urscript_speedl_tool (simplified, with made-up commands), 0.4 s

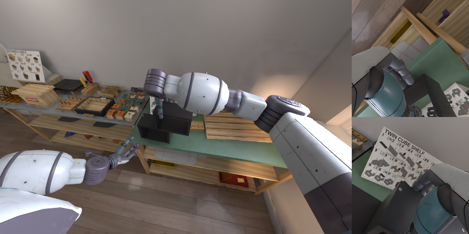R -66 437 509, 1 100 2, 21 -2 98, 104, tips 22 -3 154, 29 120 155, 6 121 155. L -259 613 397, 40 1 92, 0 -100 1, 50, tips 21 -23 153, 30 -93 154, 6 -93 154. Base. Camera 756, 0 71 71, 100 0 0

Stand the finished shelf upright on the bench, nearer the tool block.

right: speedl(in_tool([-0.201, 0.010, -0.023, 0.01, 0.00, -0.05]), a=5)
right: rq_move(65)
right: set_thumb([-0.003, -0.002, 0.000])
right: set_index([0.000, 0.000, 0.000])
right: set_middle([0.000, 0.000, 0.000])
left: speedl(in_tool([0.000, 0.000, 0.000, 0.00, 0.00, 0.00]), a=5)
left: rq_move(148)
left: set_thumb([0.000, 0.000, 0.000])
left: set_index([0.000, 0.000, 0.000])
left: set_middle([0.000, 0.000, 0.000])
set_base([0.000, 0.000, 0.000])
